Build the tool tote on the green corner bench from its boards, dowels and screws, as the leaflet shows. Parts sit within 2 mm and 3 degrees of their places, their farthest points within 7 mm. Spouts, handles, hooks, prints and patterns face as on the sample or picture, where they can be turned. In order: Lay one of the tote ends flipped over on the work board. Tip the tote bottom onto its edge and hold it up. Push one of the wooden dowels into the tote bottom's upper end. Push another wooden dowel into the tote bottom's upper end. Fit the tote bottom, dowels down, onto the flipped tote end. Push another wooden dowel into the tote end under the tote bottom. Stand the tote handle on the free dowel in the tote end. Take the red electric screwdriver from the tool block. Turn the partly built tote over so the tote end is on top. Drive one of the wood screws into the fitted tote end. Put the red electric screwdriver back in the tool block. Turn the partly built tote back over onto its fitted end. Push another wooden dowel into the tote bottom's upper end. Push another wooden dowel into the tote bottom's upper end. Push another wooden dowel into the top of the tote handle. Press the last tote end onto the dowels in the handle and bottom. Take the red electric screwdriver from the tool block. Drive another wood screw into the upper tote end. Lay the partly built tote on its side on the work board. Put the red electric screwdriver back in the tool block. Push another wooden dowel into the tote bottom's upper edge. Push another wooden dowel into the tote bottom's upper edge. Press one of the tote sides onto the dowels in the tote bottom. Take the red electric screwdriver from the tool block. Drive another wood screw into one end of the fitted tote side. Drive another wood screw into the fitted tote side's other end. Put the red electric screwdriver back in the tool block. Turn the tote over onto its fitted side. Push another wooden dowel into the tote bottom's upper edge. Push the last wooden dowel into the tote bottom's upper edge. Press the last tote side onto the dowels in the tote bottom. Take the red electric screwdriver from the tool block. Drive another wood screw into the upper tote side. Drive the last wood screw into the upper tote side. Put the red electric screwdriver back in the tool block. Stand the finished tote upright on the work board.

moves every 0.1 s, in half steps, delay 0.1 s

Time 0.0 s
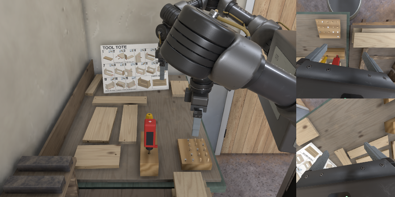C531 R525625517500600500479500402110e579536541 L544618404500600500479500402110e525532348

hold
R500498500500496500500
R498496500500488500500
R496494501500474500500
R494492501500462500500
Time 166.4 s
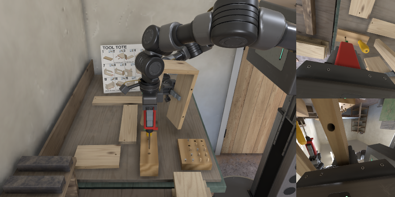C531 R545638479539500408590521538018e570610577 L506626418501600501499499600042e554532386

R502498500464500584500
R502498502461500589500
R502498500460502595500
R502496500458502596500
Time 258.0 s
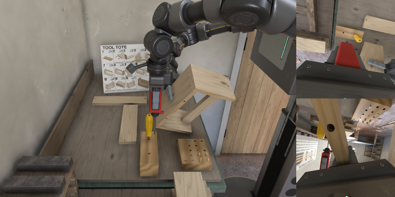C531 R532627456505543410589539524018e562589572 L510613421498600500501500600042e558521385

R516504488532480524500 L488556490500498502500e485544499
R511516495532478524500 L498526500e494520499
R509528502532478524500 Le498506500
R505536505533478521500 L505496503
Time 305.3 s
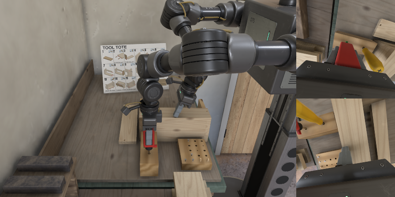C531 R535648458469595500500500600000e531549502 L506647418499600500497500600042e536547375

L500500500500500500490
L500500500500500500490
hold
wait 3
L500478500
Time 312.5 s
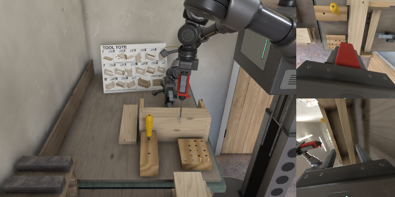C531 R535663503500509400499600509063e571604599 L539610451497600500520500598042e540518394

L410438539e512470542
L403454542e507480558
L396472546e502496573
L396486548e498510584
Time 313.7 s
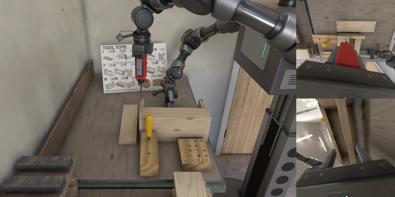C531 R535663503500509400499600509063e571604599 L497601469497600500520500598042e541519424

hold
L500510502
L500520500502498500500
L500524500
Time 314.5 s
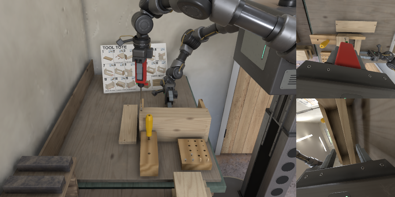C531 R535663503500509400499600509063e571604599 L497606470497600501519499598042e540522423

hold
L498512498
hold
hold
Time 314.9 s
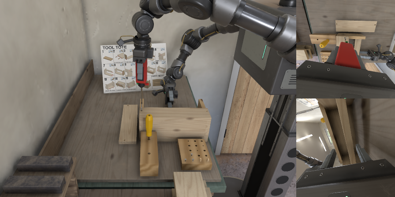C531 R535663503500509400499600509063e571604599 L498606470497600501519499598042e540522423

hold
hold
L498504498
L500496498
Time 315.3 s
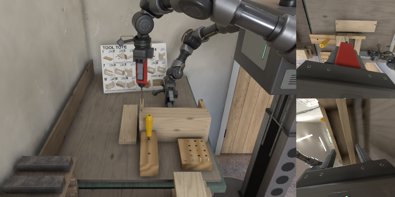C531 R535663503500509400499600509063e571604599 L498606470497600501519499598042e540522423

hold
hold
L502504500
L502510500
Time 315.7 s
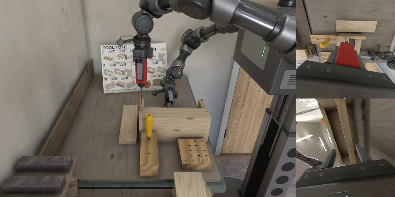C531 R535663503500509400499600509063e571604599 L498606470497600501519499598042e540522423

L500512500
hold
hold
hold
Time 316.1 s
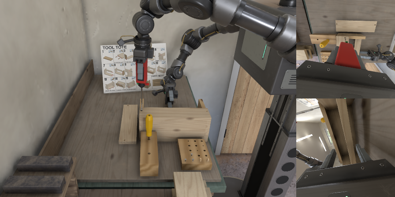C531 R535663503500509400499600509063e571604599 L498606470497600501519499598042e540522423

hold
hold
L498504498
L496496499
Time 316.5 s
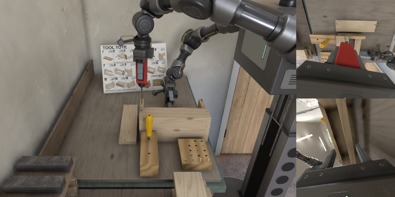C531 R535663503500509400499600509063e571604599 L498606470497600502519499598042e540522423

hold
L498496500
L502504500
L502510500
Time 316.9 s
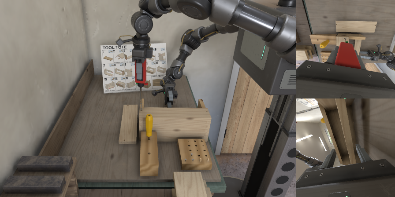C531 R535663503500509400499600509063e571604599 L497606470497600501519499598042e540522423

L502512500
hold
hold
hold
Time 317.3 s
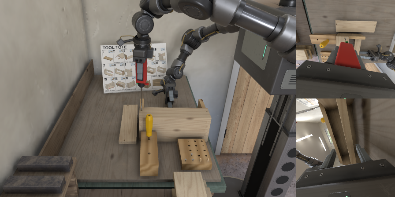C531 R535663503500509400499600509063e571604599 L498606470497600501519499598042e540522423

hold
L500504498
L502496500
L500494500
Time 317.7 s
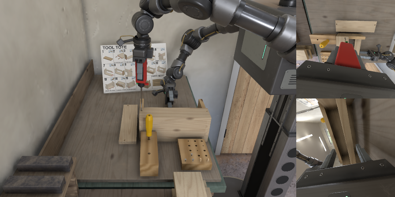C531 R535663503500509400499600509063e571604599 L498606470497600501519499598042e540522423

L500496500
L502504500
L502512500
L502512500
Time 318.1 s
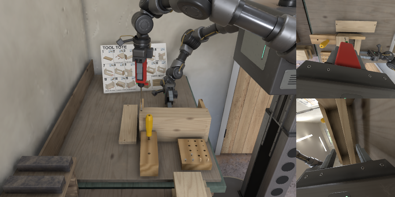C531 R535663503500509400499600509063e571604599 L497606470497600501519499598042e540522423

hold
hold
hold
hold
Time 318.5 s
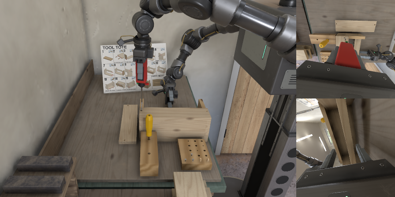C531 R535663503500509400499600509063e571604599 L498606470497600502519499598042e540522423

L499504496
L498496492
L497494495
L498496498
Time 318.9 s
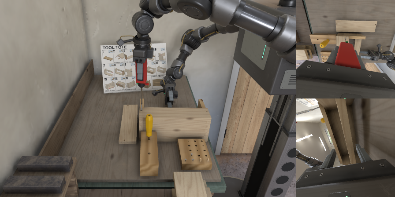C531 R535663503500509400499600509063e571604599 L498606470497600501519499598042e540522423

L502504500
L502512500
L502510500
hold
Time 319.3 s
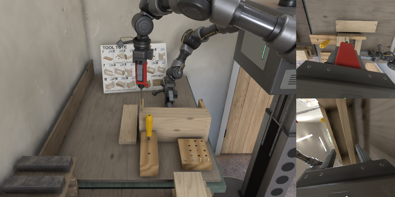C531 R535663503500509400499600509063e571604599 L497607470497600501519500598042e539523423

L500498500
hold
hold
L502506500
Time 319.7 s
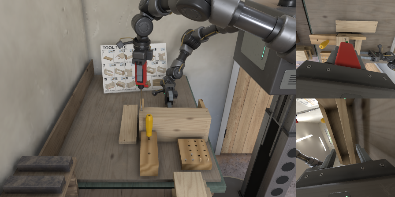C531 R535663503500509400499600509063e571604599 L497608470497600501519499598042e539523423

L502516500
L500520500
L500516500
L500518500
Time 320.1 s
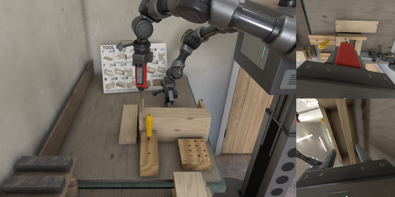C531 R535663503500509400499600509063e571604599 L497610470497600501519499598042e539525423

L500524500
L500528500
L498530498
L498532500
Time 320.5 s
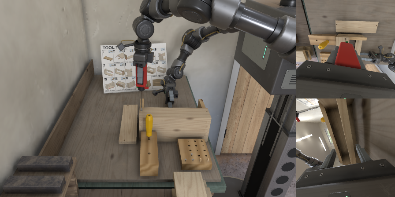C531 R536663503500509400499600509063e571604599 L498610470496600501518500598042e539525423

hold
L498532500
hold
L498532500
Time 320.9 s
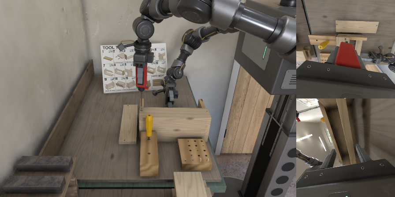C531 R536663503500509400499600509063e571604599 L498610470496600501518500598042e539525423

hold
hold
L498530500
L498530500
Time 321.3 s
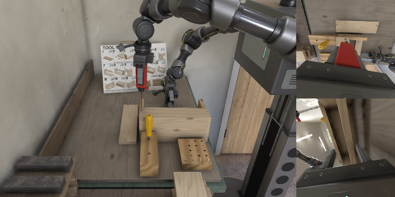C531 R536663503500509400499600509063e571604599 L498611470496600501518500598042e539526423

L498530500
L498530500
L498530500
hold
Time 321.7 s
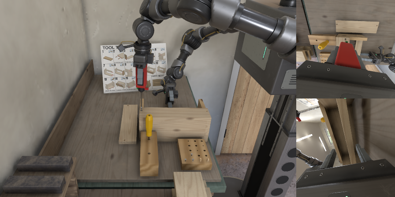C531 R536663503500509400499600509063e571604599 L498611470496600501518500598042e538526423

L498530500
hold
hold
L498530500
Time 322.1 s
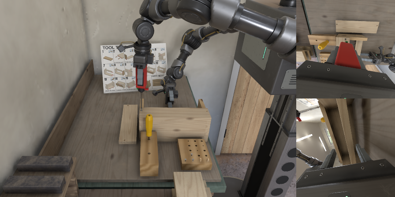C531 R536663503500509400499600509063e571604599 L498611470496600501518500598042e538526423

hold
hold
hold
L498528500
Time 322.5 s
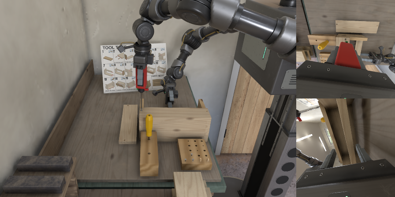C531 R536663503500509400499600509063e571604599 L498612470496600501518500598042e538526423

L498528500
hold
L498528500
hold
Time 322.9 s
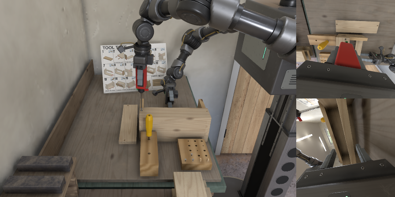C531 R536663503500509400499600509063e571604599 L498612470496600501518500598042e538527423

L498528500
L498528500500504498500
hold
hold
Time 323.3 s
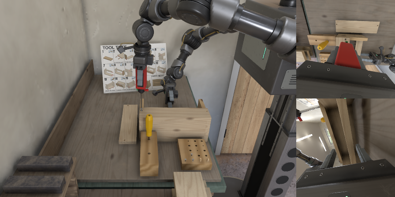C531 R536663503500509400499600509063e571604599 L498613470497600501518500598042e538527423

L498528500
hold
hold
hold
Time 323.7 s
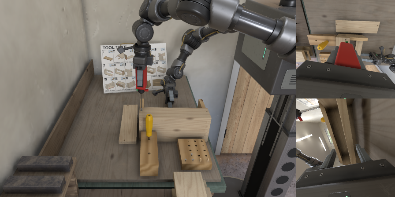C531 R536663503500509400499600509063e571604599 L498613470497600501518500598042e538527423

L500526500
L500526500
hold
hold
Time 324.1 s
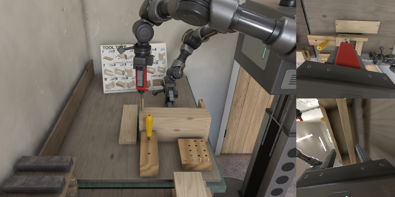C531 R535663503500509400499600509063e571604599 L498613470496600500518500598042e538527423

hold
hold
L498528500
L498530500
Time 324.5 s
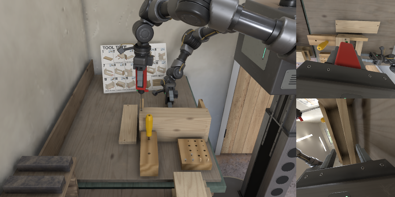C531 R535663503500509400499600509063e571604599 L498614470497600500518500598042e538527423

hold
L498530500
L498530500
L498532500
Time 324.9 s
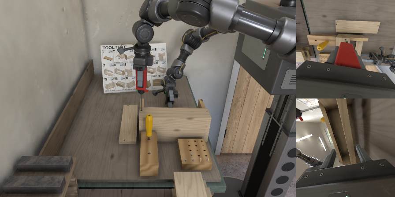C531 R536663503500509400499600509063e571604599 L498614470497600500518500598042e538528423

hold
hold
hold
L498530500
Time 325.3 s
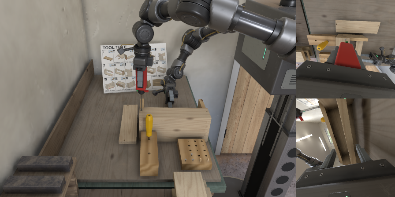C531 R536663503500509400499600509063e571604599 L498614470496600500517500598042e538528423

hold
L500530500
L500530500
hold
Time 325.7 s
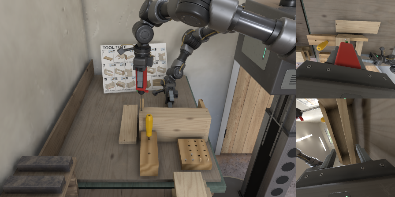C531 R536663503500509400499600509063e571604599 L498614470497600500517500598042e538528423

L498530500
L498530500
L498530500
hold
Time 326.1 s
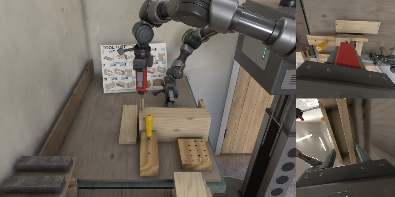C531 R536663503500509400499600509063e571604599 L498615470497600500517500598042e538528423

L500532500
hold
hold
L498532500
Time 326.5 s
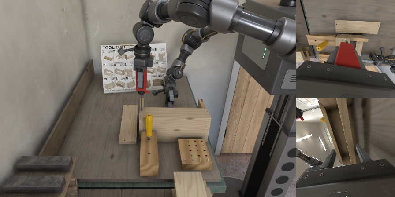C531 R536663503500509400499600509063e571604599 L498615470496600500517500599042e538528423

hold
hold
hold
L498532500
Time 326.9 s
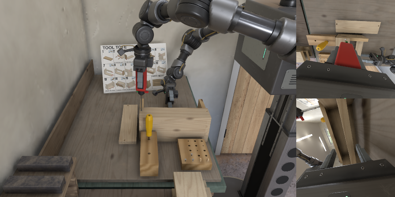C531 R536663503500509400499600509063e571604599 L498615470496600500517500599042e538529423

hold
hold
hold
hold
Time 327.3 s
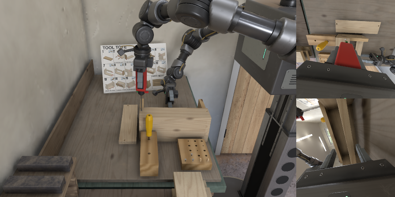C531 R536663503500509400499600509063e571604599 L498615470497600500517500599042e538529423

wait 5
L498528500
L498518500
L498506500
L498504500
L500504500
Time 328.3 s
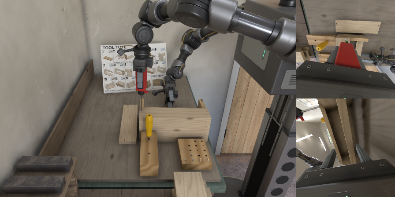C531 R535663503500509400499600509063e571604599 L497615470497600500518500598042e538529423

hold
hold
hold
hold
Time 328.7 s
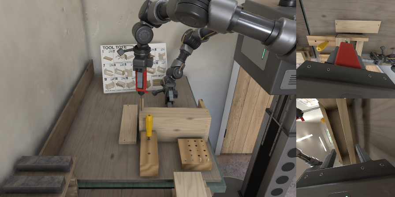C531 R535663503500509400499600509063e571604599 L498615470497600500519500598042e538528423

L503486497
L512470489
L541472464500502498500e503462442
L572486439500504500500e501464403
